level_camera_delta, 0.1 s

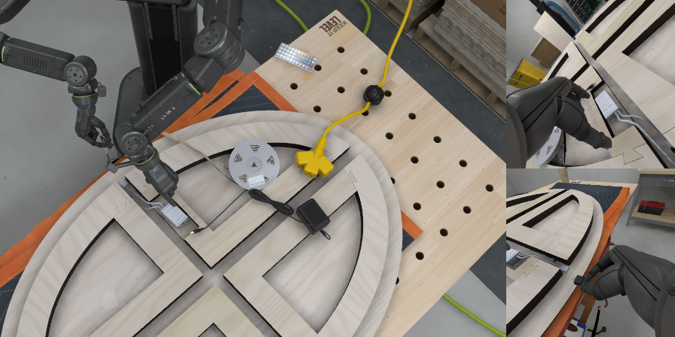R -299 1546 713, 60 75 -28, -61 21 -76, 0, tips 13 31 104, 14 48 105, 5 38 53, -9 36 47, -18 35 43. L -137 1520 563, 2 100 5, -71 -2 71, 52, tips 12 4 104, 13 -83 106, 6 -37 62, -9 -34 56, -18 -33 50. Camera 1643, 6 92 38, 100 -6 0

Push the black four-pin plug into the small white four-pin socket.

R500500500500500500501t503516494i502484493m500500500r500500500l501499501 L526526473500497497499t500499500i500501500m500500500l500500500
